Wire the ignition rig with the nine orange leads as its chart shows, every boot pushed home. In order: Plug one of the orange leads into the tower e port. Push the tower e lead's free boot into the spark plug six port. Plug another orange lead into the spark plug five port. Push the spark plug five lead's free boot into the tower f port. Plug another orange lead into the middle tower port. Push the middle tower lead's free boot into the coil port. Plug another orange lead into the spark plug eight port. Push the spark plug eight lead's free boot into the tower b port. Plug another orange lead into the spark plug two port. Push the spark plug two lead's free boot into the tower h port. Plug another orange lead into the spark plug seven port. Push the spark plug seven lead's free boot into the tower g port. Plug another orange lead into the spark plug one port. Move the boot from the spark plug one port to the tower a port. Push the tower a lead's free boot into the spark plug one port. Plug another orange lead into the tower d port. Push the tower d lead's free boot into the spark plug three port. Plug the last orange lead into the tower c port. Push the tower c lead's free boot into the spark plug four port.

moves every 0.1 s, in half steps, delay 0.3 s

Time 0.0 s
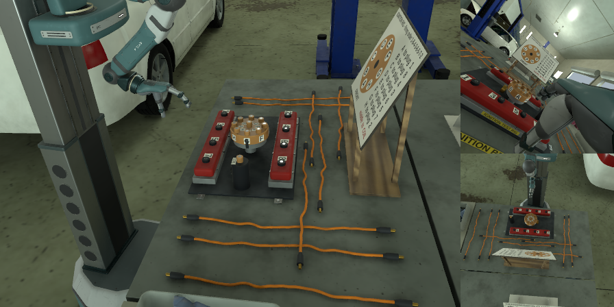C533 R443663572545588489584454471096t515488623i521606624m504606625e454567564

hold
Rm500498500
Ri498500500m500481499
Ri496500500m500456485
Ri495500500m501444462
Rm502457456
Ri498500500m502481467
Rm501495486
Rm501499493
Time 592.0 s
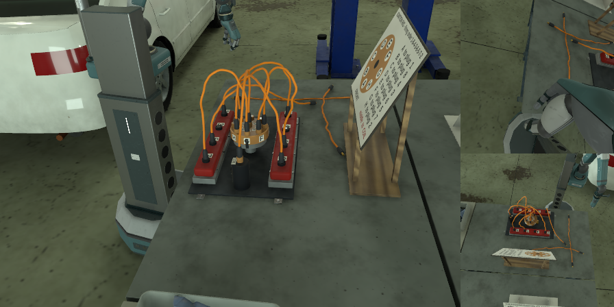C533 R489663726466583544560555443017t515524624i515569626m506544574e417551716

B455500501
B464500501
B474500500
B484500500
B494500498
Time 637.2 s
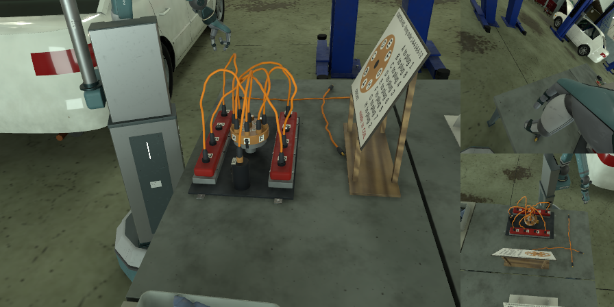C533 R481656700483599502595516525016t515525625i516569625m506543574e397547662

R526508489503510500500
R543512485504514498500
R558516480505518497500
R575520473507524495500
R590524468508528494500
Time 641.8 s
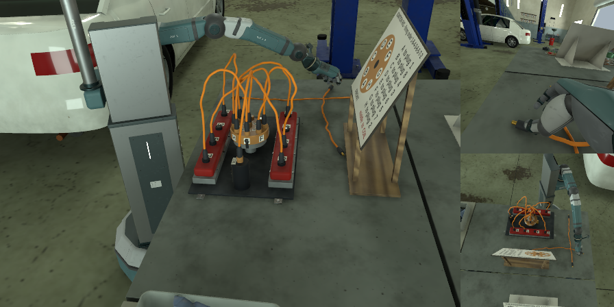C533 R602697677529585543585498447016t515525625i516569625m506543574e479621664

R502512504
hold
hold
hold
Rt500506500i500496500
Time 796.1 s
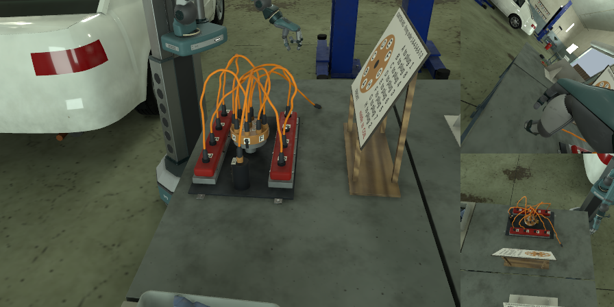C533 R565662703510599491587487453016t515525624i515569625m507543574e474556752

R573510614517494496500
R571510615517492499500
R570510614516492501500
R570510614516494501500
R567510614514494499500
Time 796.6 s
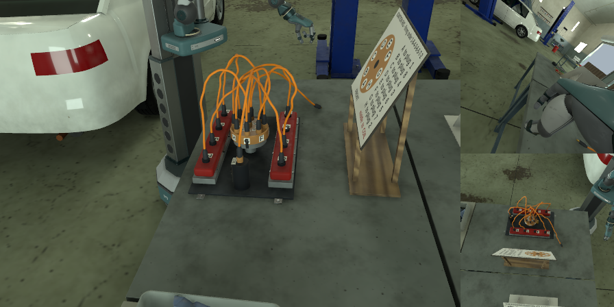C533 R585665734514599508590491457016t515525624i515569625m507543574e486561759

R561508611514494499500
R557508605513496501500
R549506589510496501500
R539506576508496500500
R529502558506498500500
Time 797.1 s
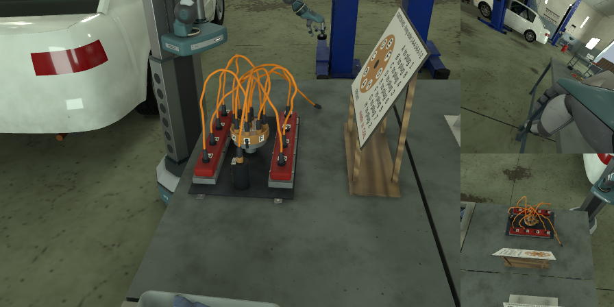C533 R601667760512597520592496461016t515525624i515569625m507543574e495567766

R521502543506498500500
R511502523
hold
hold
hold
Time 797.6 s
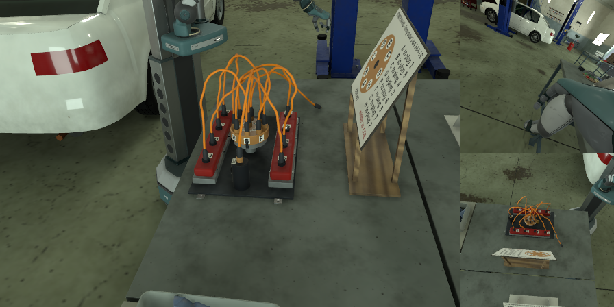C533 R610669779510596527593500464016t515525624i515569625m507543574e502573772

hold
hold
R500498500
R501498499
hold
hold
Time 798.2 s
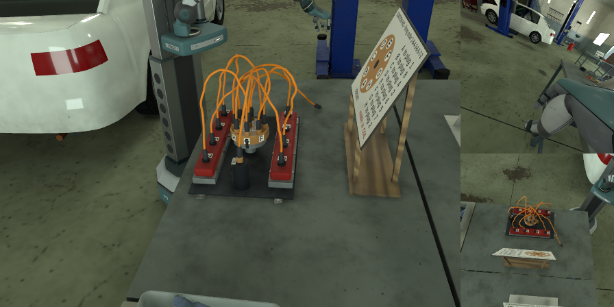C533 R611668779511596527593500464016t515525624i515569625m507543574e502573772

hold
B499500498
B497500491
B494500482
B491500472
R499498499500500500500 B488500462
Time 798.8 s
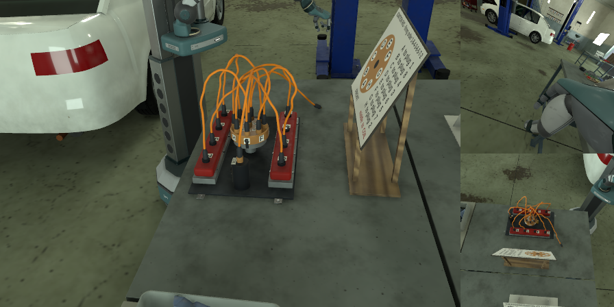C533 R611668778511596527593500463016t515525624i515569625m507543574e501573772

B485501453
R500500497 B482501445
B480501439
B478501432
B476502426
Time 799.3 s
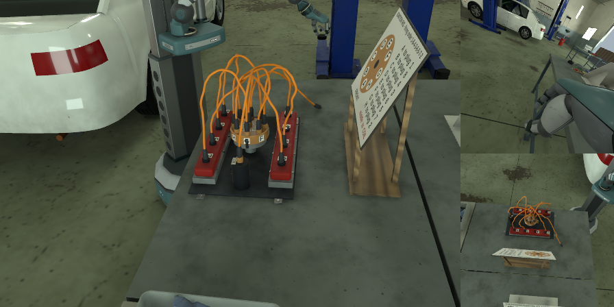C533 R605668760514596526588500452016t515525624i515569625m507543574e497573768

R499498499 B474502421
B473502419
R499500499 B472502417
B472502415
B472502415
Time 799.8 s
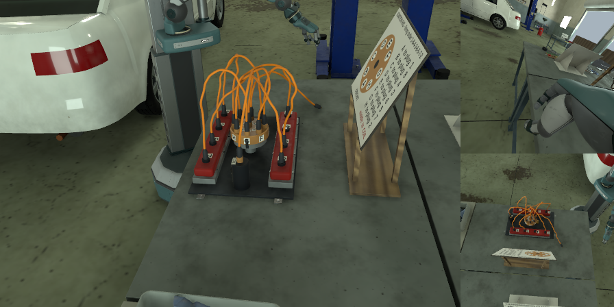C533 R586668726520596521572500431016t515525624i515569625m507543574e484573762

B472502416
B473502418
B474502421
B475502426
R500500500 B477502433
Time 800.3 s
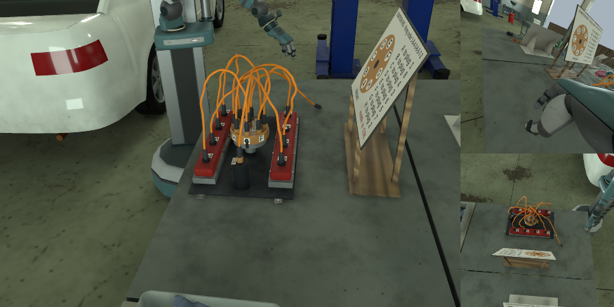C533 R554668694526596514548500412016t515525624i515569625m507543574e468573759

B480501439
R500500500 B483501447
B485501454
R500500500 B487501462
B490501472
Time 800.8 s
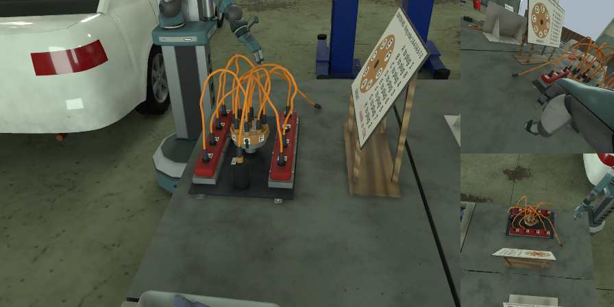C533 R519668675529596507523500403016t515525624i515569625m507543574e451573761

R501500501 B494501482
B498501492
B504501500
R500500500 B513501508
B525501514
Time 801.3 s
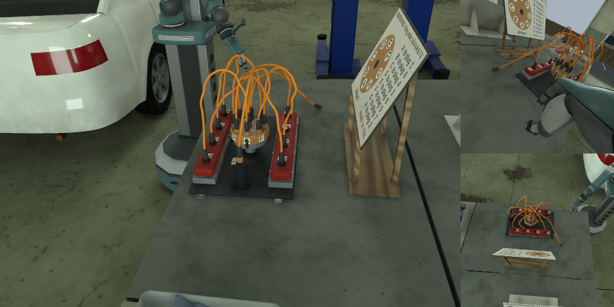C533 R506668671529596504514500401016t515525624i515569625m507543574e446573762

B536501519
B546501523
R501500499 B554502529
B561502535
B566502537
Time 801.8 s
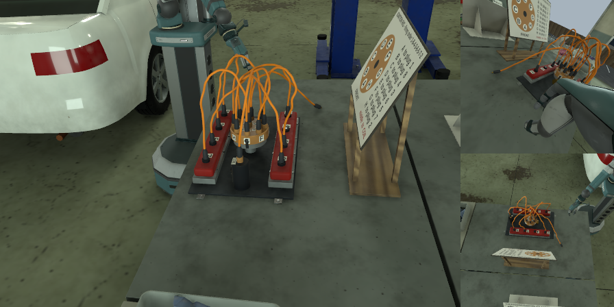C533 R511668665529596506519500402016t515525624i515569625m507543574e446573755

B569502539
B570503542
R501500501 B568503542
B565503538
B561502534
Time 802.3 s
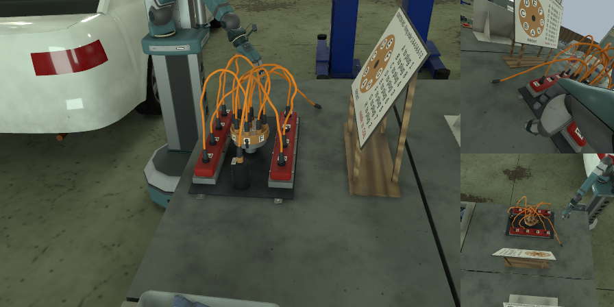C533 R525668644528596510534500406016t515525624i515569625m507543574e448573722

B554502531
B546501527
R500498503 B536501521
R499498501 B525501514
B514500507
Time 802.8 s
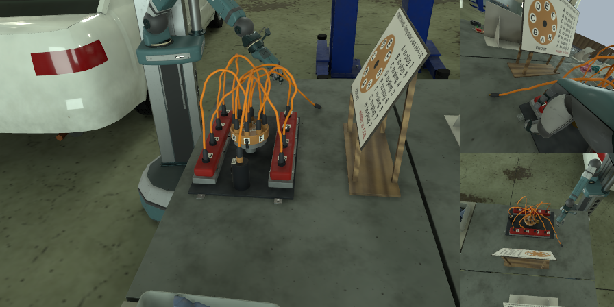C533 R540669630526596514545500411016t515525624i515569625m507543574e453573697

R499498501
hold
hold
hold
hold
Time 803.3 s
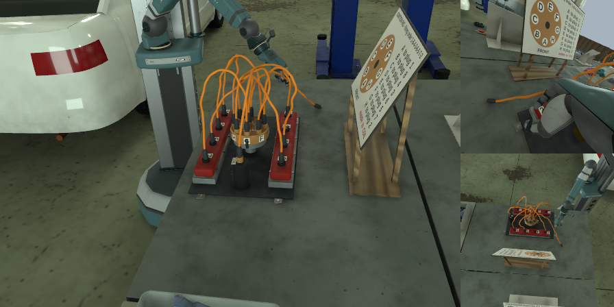C533 R542668626526596514547500412016t515525624i515569625m507543574e455573691

hold
hold
hold
hold
R510502504499498499500
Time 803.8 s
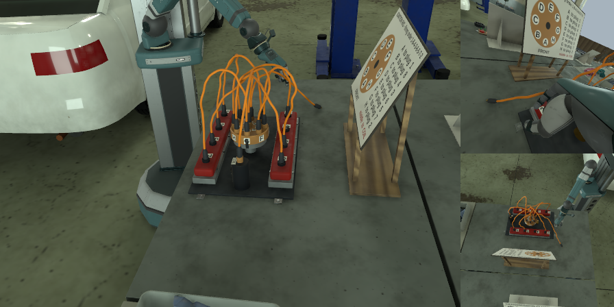C533 R543668626526596514548500412016t515525624i515569625m507543574e455573691

R523506507499496499500
R539512511497494497500
R552518511497492497500
R566526514497490497500
R574534513497490497500
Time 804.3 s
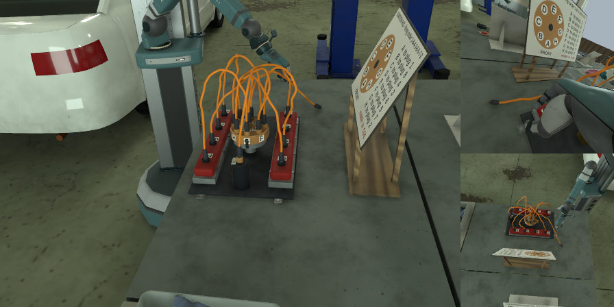C533 R546669627526596514549499413016t515525624i515569625m507543574e456574691

R576540512497490497500
R570544509497492497500
R557544505
R547538502500496497500
R533530500
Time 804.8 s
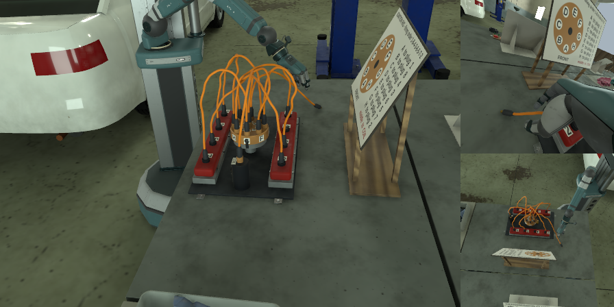C533 R565678630526595514557496418016t515525624i515569625m507543574e468589689

R520522499
R508512500
hold
hold
hold
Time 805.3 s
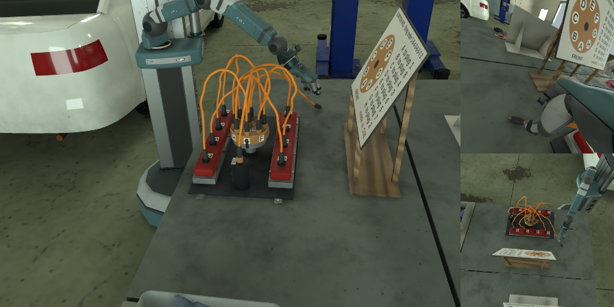C533 R573686630527595514558495419016t515525624i515569625m507543574e473599688

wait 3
R506508503501500501500
R513518506504500501500
R520532510506502503500
R522542509506502503500
R517548508
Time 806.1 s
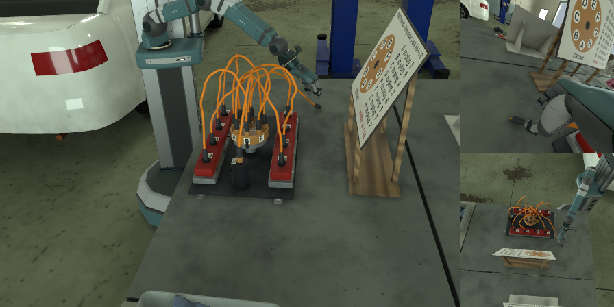C533 R574687631527595515558496419016t515525624i515569625m507543574e473599688

R510546504501500499500
R504536504
R503524503
R501512501
hold
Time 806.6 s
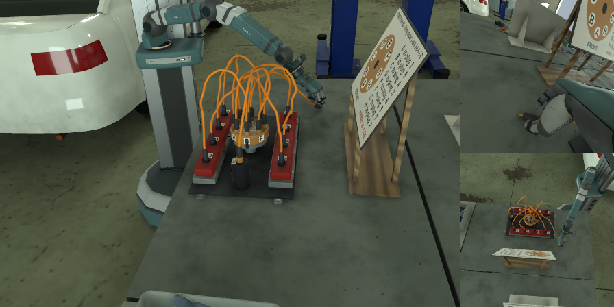C533 R578699633526595518558500418016t515525624i515569625m507543574e478611687

hold
hold
Rt500505500i500495500
hold
Ri500495500
Rt500504500i500495500
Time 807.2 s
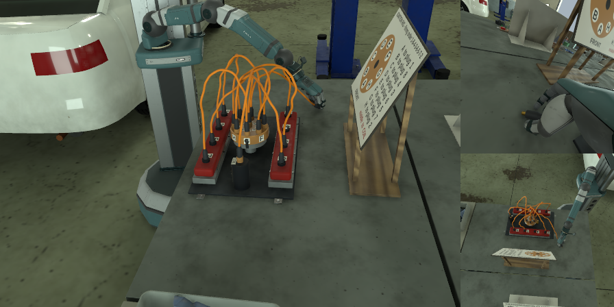C533 R578700633526595518558499418016t515525624i515569625m507543574e478612687

Rt500504500i500495500
Ri501495500
Rt500504500i501495500
Rt500505498i501493498
Rt502518494i503482493m500500497
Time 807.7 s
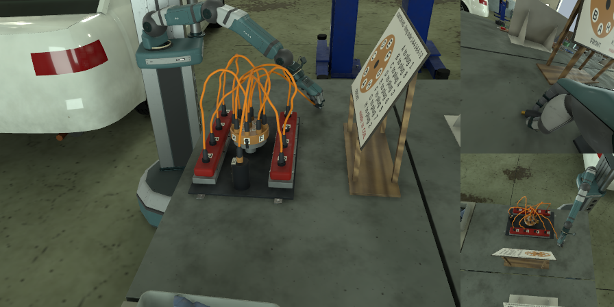C533 R578700633526595518558499418006t515531624i515561626m507543574e478612687

Rt503529487i505472485
Rt503533485i506468483m500500497
Ri506469484m500500497
Rm500500497
Rm500500497
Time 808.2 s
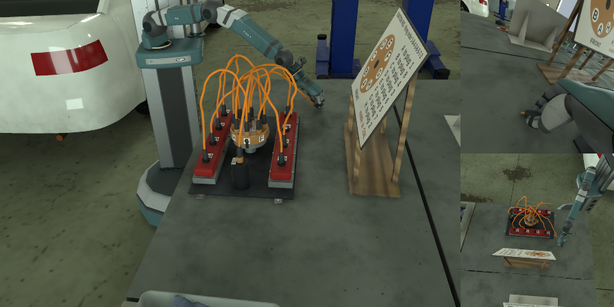C533 R578700633526595518558499418003t516533624i517558625m507543572e478612687

Rm500500497
hold
R500502500m500500497
hold
Rm500500497
hold
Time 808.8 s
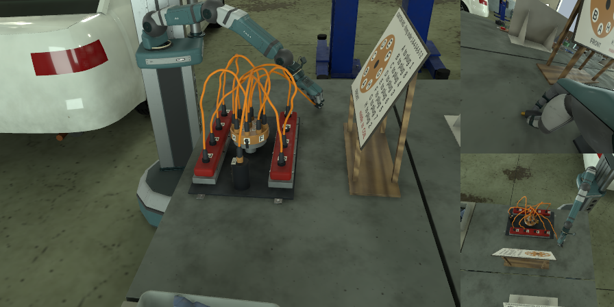C533 R578700633526595518558499418002t515534624i516558625m507544567e478612687

R499502499
Rm500501499
hold
hold
R499490501
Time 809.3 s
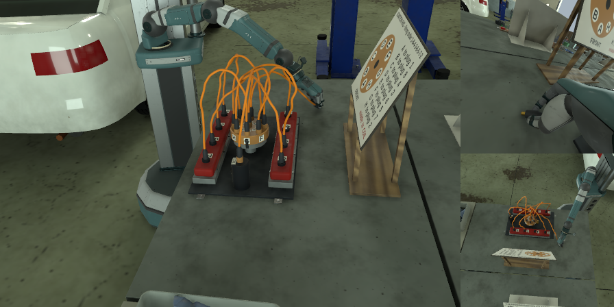C533 R578700633526595518558499418002t514534624i516558625m507544564e478612687

R496476502499498501500
R492456500496494502500
R483444501492490503500
R470436503485484505500
R459438504479478508500
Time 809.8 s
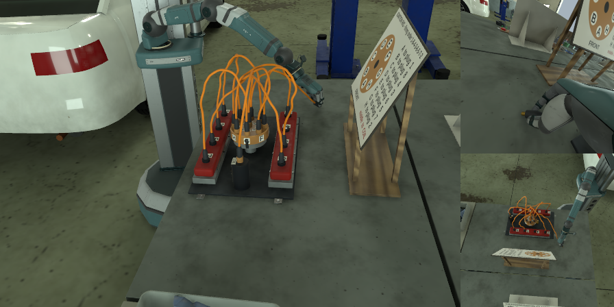C533 R577696633525595517559499419003t514534624i516559625m507545563e477608688

R451440504475474510500
R446446503474474511500
R445454502474474511500
R442458499472472513500
R439464496471472514500
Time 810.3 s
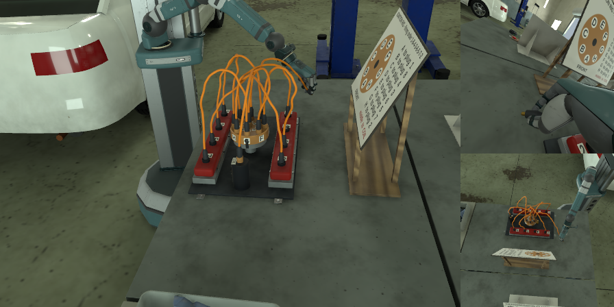C533 R567681633517598502574489433003t514534624i516558625m507545563e469590691

R437466492471474514500
R435470485471476514500
R432474480473478516500
R432480474473480516500
R433484467473482516500
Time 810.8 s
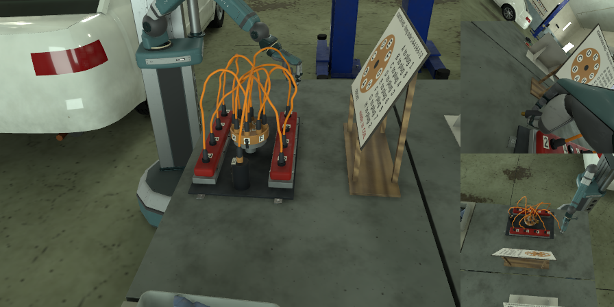C533 R552672631509598482587484454003t514534624i516558625m507545563e461578693

R437488459474484514500
R441492452475486515500
R448496445477488514500
R454498440478490512500
R463504434481494512500
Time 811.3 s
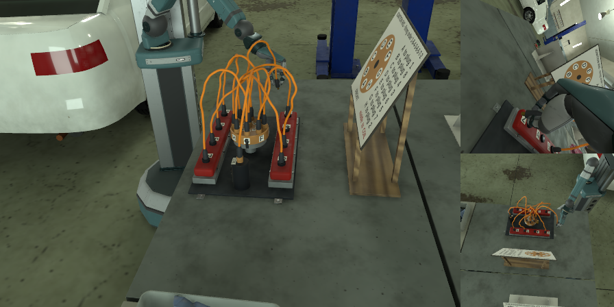C533 R535667623501591459596487473003t514534624i516558625m507545563e452570694

R469506429484494512500
R480508423485496511500
R490510424489498509500
R500512425492500506500
R509512424495502503500
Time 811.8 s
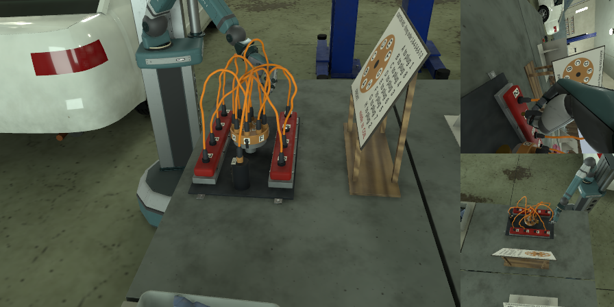C533 R525668604494581442598495483003t514534624i516559625m507545563e450572687

R519514425496502502500
R527514431497502500500
R535516434
R539516438
R542518447
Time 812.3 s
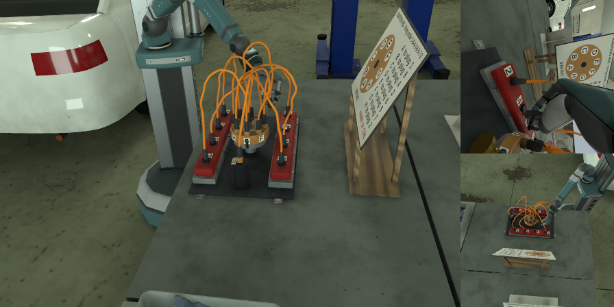C533 R528671584490579439598498482003t514534624i516559625m507545563e454585677

R540520458
R530520473
R519518485
R510510495
hold
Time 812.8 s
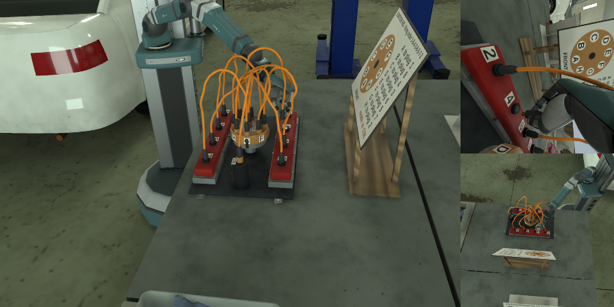C533 R537676571490578439598498481003t514534624i516559625m507545563e460604670

R501500501
R500500500
hold
hold
hold
R500502500500502494500
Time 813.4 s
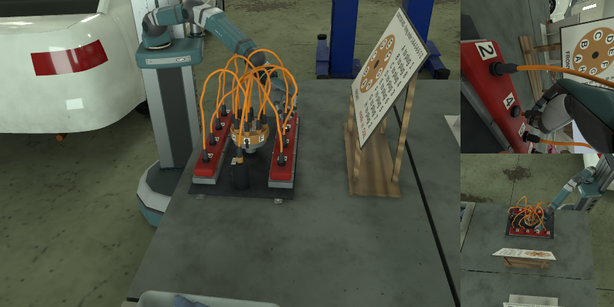C533 R539678571490578438598498481003t514534624i516559625m507545563e460607669

R500506500498506490500
R500508500498506487500
R499508501498506487500
R500506500498504490500
R500506500
R500506500
